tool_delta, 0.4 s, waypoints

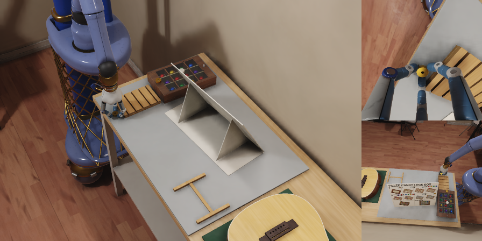R -287 1416 1353, 0 100 0, 85 0 53, 24, tips 0 -18 147, 18 11 147, -18 11 147. Base. Camera 1441, 0 73 68, 100 0 0

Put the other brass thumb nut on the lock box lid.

R501499501500500500481t500511495i487492494m515491492 B500500500
